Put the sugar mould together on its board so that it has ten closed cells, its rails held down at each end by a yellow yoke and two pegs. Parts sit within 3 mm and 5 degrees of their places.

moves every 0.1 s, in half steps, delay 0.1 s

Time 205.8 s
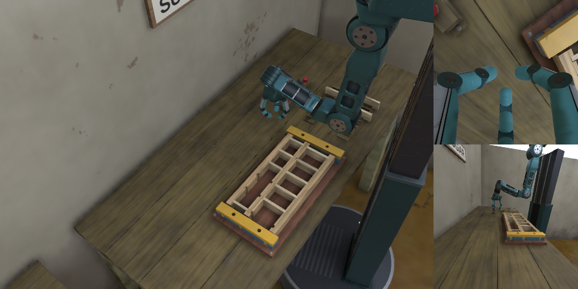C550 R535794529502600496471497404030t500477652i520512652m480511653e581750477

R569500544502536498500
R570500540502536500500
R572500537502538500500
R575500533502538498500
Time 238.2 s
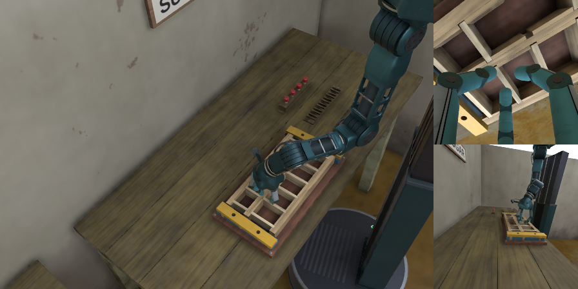C550 R518795438505600508598496482029t500477653i519511652m480512653e590749463

hold
hold
hold
hold
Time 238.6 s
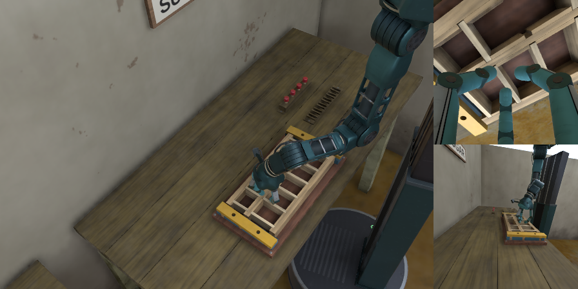C550 R520795438505599509598497482029t500477653i519511652m480512653e589749463

hold
R503500507500504500500
R507498516500510500500
R508498532500520502500
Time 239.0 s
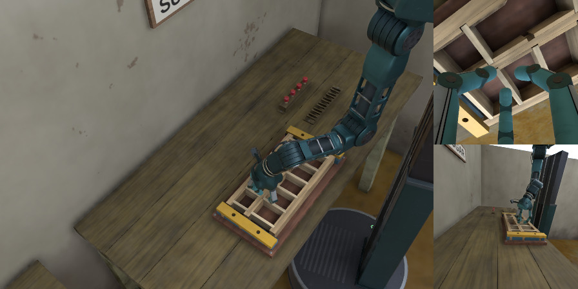C550 R519795439505599509598496481029t500477653i519511652m480512653e589749463

R507498546500528502500
R511500557500534500500
R512500562500536500500
R516500564500536500500
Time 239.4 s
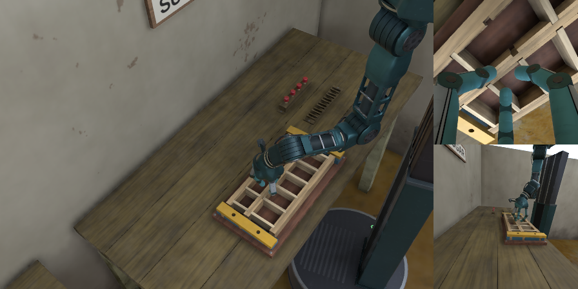C550 R521795448506600507593497463029t500477653i519511652m480512653e592749465

R520500563500536500500
R522500563500538502500
R522498563500538502500
R524500564500536500500
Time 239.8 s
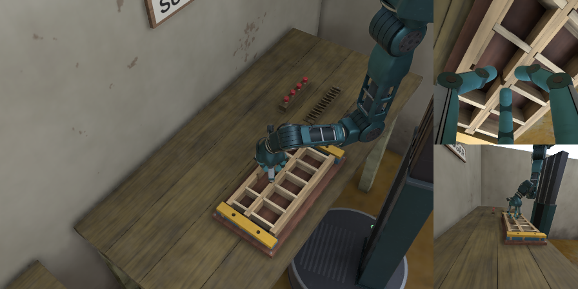C550 R525795461507600504579497439029t500477653i519511652m480512653e596750467

R526500564500536500500
R530500565502536500500
R530498563502536502500
R535500562500536500500
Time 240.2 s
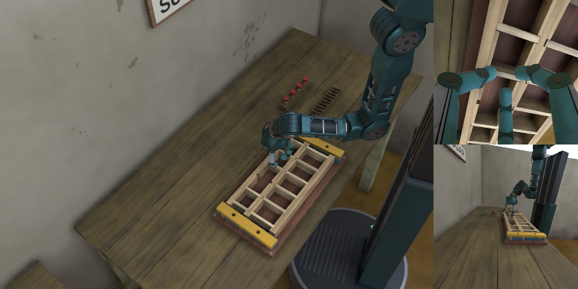C550 R530795475507600502560497420029t500477653i519511652m480512653e601750468

R535500562500538500500
R537500562502538500500
R539500561502536500500
R541500559502536500500
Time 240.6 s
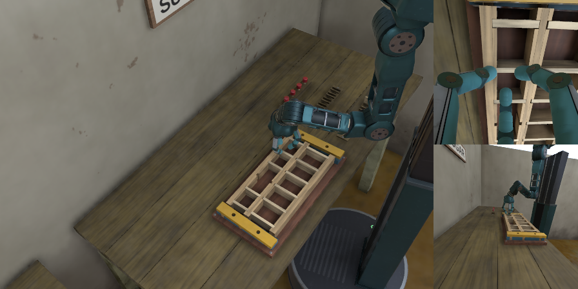C550 R538795488507600499535497407029t500477653i519511652m480512653e604749467

R543500559502536500500
R546500558502536500500
R546500558502536500500
R548500556502538500500
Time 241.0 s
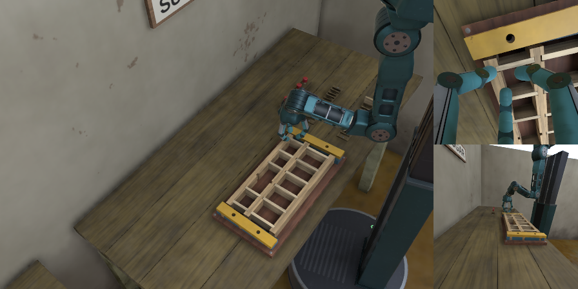C550 R547795501506600498509497400029t500477653i519511652m480512653e607749465

R550500555502538500500
R551500553502536500500
R553500551502536500500
R556500550502536500500
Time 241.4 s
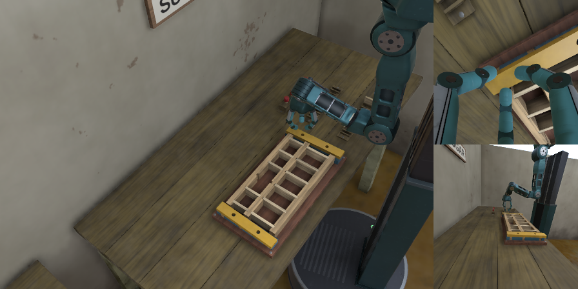C550 R557795513504600497481498402029t500477653i519511652m480512653e606749463

R556500550502536500500
R556500548502536500500
R558500546502538500500
R561500544500538498500
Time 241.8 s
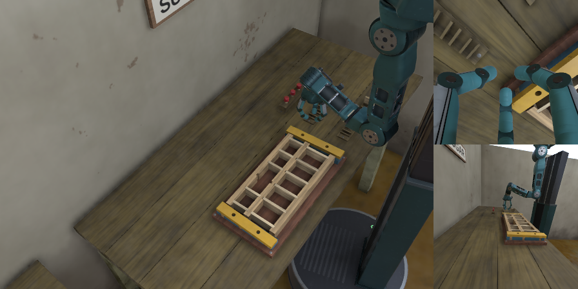C550 R569795524502600497456498410029t500477653i519511652m480512653e604749462

R561500541500536498500
R562498539502536498500
R562500537502536498500
R564500537502536498500
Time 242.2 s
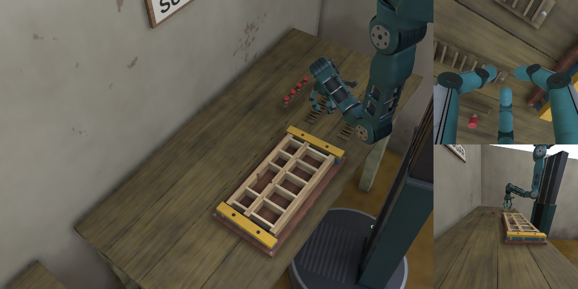C550 R582795533501600496433498426029t500477653i519511652m480512653e600750464

R564500535502538500500
R565500531502538500500
R566500529502536498500
R564500527500536498500
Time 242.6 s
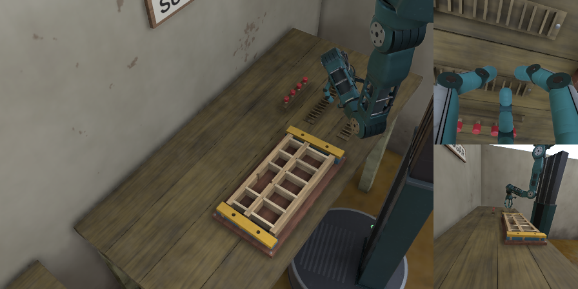C550 R596795540499600497415498447029t500477653i519511652m480512653e598750470

R564500525500536498500
R567500523502536498500
R567500521502538498500
R566500517500538498500
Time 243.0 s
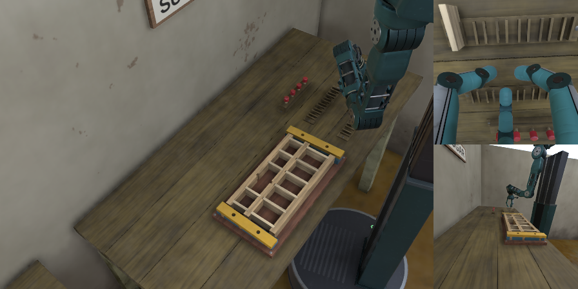C550 R610795546499600498404499472029t500477653i519511652m480512653e598749477

R564502517500536498500
R562508514502536498500
R559512512502534498500
R549518508500528498500
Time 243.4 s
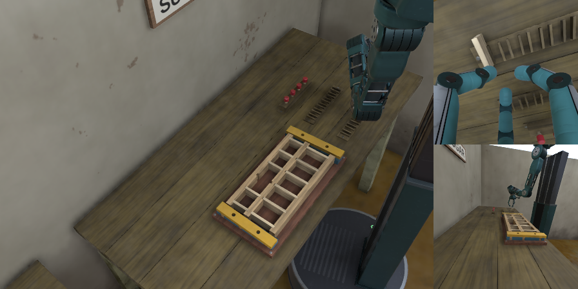C550 R624796550499600500400499500029t500477653i519511652m480512653e600748485

R540520506500522498500
R524520503500514498500
R512518500500508500500
R504512501
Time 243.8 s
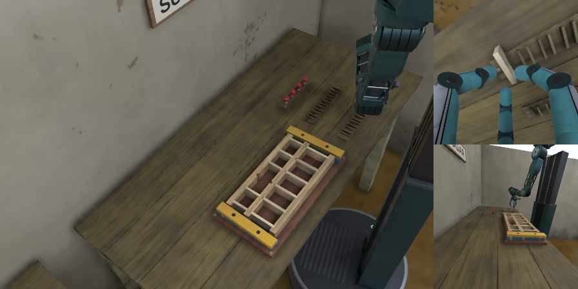C550 R633800551500600500401500517029t500477653i519511652m480512653e603747490

hold
hold
hold
R500504500
R500512500
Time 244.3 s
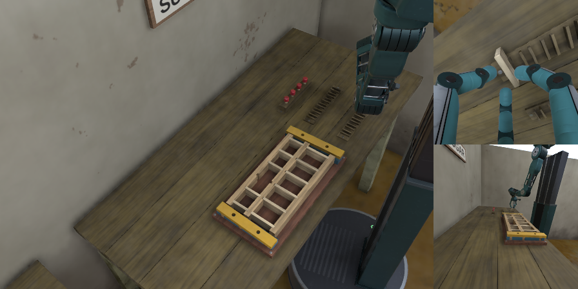C550 R634801551499600500402499518029t500477653i519511652m480512653e603747490

R500520500
R500522500500500498500
R500518500
R500512500
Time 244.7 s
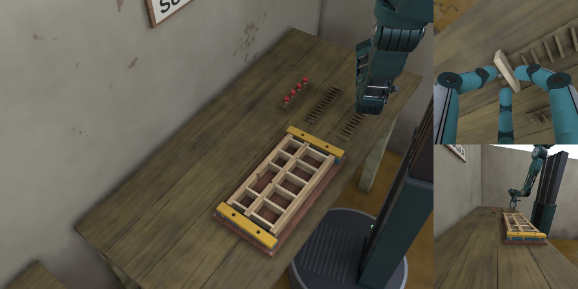C550 R634805552500600500402500518029t500477653i519511652m480512653e603747490

R500506500
hold
hold
Rt500505500i496498500m505497500
hold
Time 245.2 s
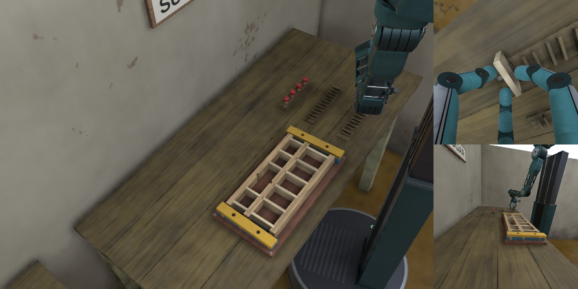C550 R634807552500600500402500518029t500477653i519511652m480512653e603747490

Rt500506500i496497500m505497500
Rt500505500i495497500m505497500
Rt500503499i496498499m504497498
Rt500506497i492495496m509495495
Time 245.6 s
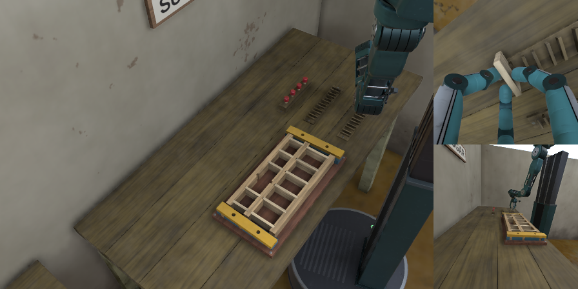C550 R634807552500600500402500518017t500484653i515509653m485508653e603747490

R500494500t500507496i490494494m510494494
R500480500t500507497
R500462500i490494495m508495496
R500444498t500505498
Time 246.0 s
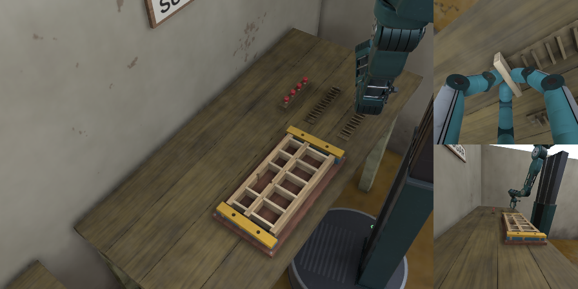C550 R634805552500600500402500518010t500488651i514508652m490506651e603747490

R500444498i489494494
R500458500
R498476500i490494495
Rt500503498m506497497
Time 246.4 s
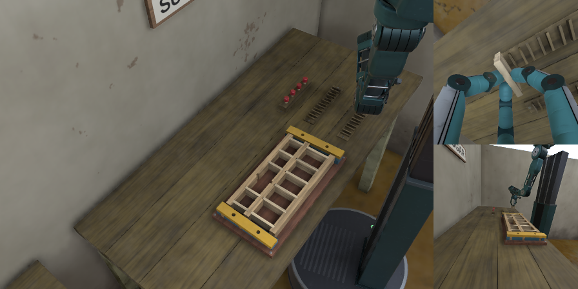C550 R634794551500600500402500518009t500489651i514508652m491505650e603747490

R500498500
Ri491495495m505497497
Ri490494495
R496494499500498500500t500504498i489494494m507496496
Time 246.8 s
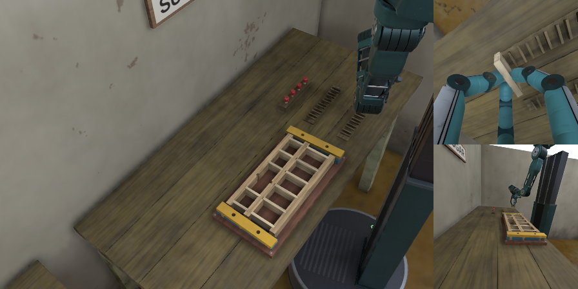C550 R634793551500600500402500518009t500489650i514508652m491505650e603747491

R492486500500494500500
R478480498500488500500
R462482497500478502500
R449486492498470502500
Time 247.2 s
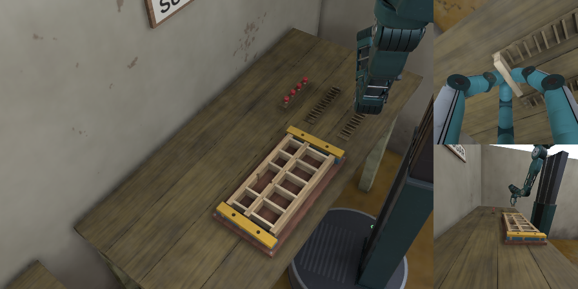C550 R632791551500600500401500513009t500489650i514508652m491505650e602747490

R441492490498464500500
R437496488500462500500
R438498486500462502500
R438500484498464502500
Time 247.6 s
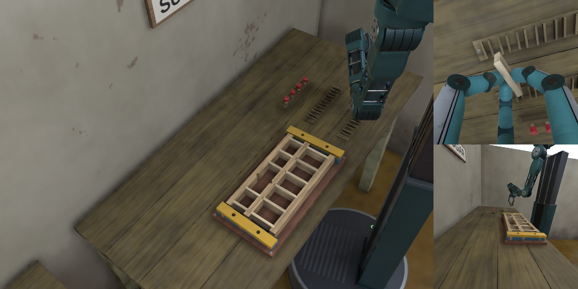C550 R619788549500600499401500488009t500489650i514508652m491505650e599748484

R438500484498464502500
R438500484500462502500
R439500480500462500500
R437500478500464500500
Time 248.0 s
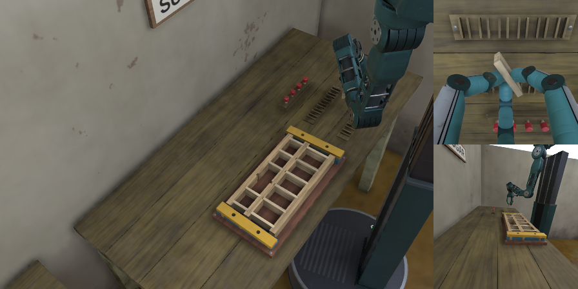C550 R606788546500600498408499461009t500489650i514508652m491505650e597749477

R438500476498464502500
R438500474498464502500
R438500474500462502500
R440502472500462500500
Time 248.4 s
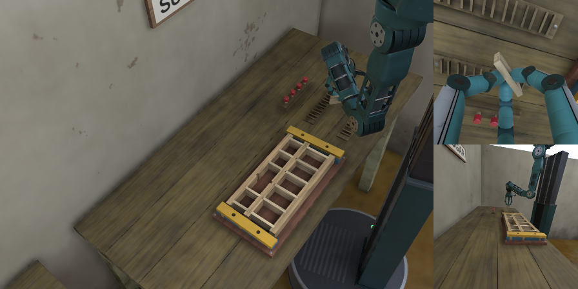C550 R593788540501600498421499438009t500489650i514508652m491505650e597750471

R441500470498464500500
R441500468498464502500
R439500468498464502500
R442500464498462500500
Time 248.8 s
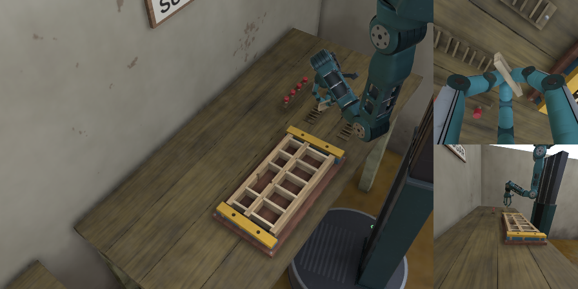C550 R580788534502600497442499419009t500489650i514508652m491505650e599750466

R442500462500462500500
R444500463500464502500
R445500461498464502500
R445500459498462500500
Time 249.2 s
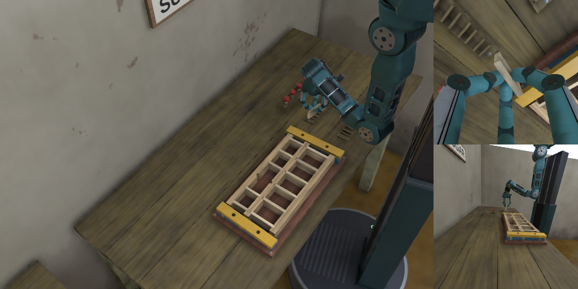C550 R567788526504600498466499406009t500489650i514508652m491505650e602750464

R447500457498462500500
R449500457498464500500
R450500456500464502500
R450500454500464502500
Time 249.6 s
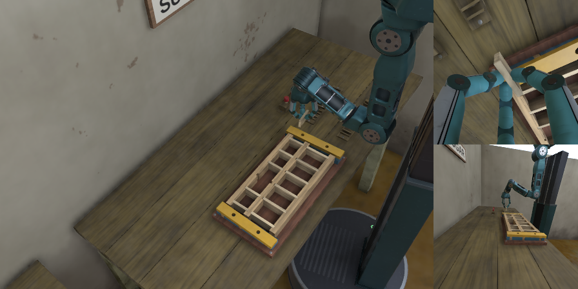C550 R556788517505600498493498400009t500489650i514508652m491505650e604749464

R452500452498462500500
R452500452498462500500
R455500450498464500500
R455500450498464500500
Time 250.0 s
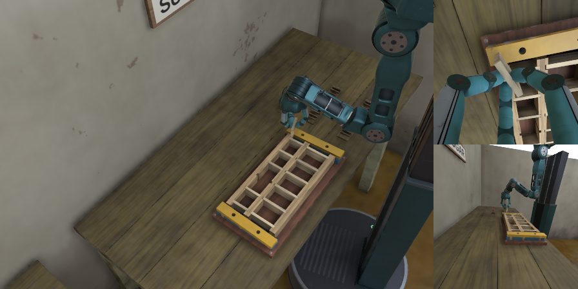C550 R546788506506600500521498402009t500489650i514508652m491505650e604749465

R457500449500462500500
R459500447500464500500
R461500448498464500500
R463500448498462500500
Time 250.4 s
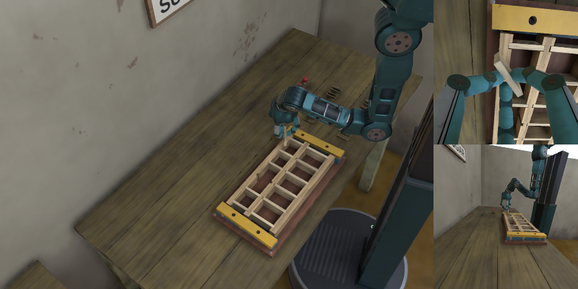C550 R536788495507600501547498412009t500489650i514508652m491505650e603750467

R464500446500462500500
R466500446500464500500
R468500447498464500500
R470500445498464500500
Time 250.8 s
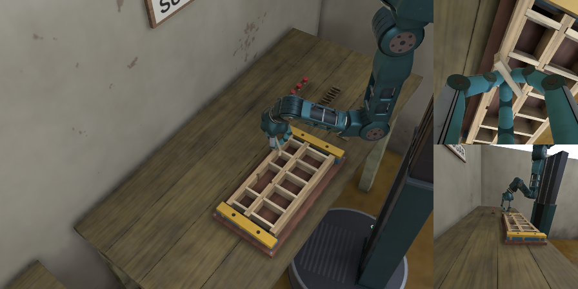C550 R529788484507600504569498428009t500489650i514508652m491505650e600750468

R470500445500462500500
R472500444500462500500
R474502444500464498500
R476504446500464500500
